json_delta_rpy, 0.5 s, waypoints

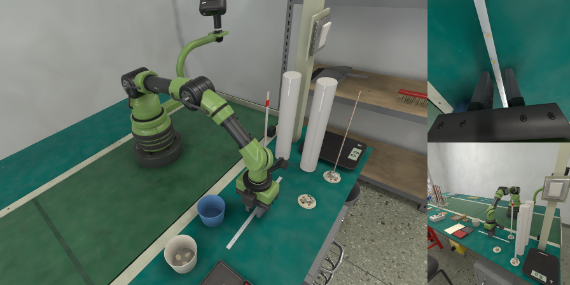R 425 -3 770, 0 0 -100, 100 4 0, 22. Camera 627 -333 1313, -55 55 -63, 75 65 -9

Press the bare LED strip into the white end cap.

{"arm": {"position": {"x": -0.2, "y": 0.0, "z": -8.5}, "rotation": {"roll": 0.4, "pitch": -0.2, "yaw": 0.0}, "grip": 0.00}}
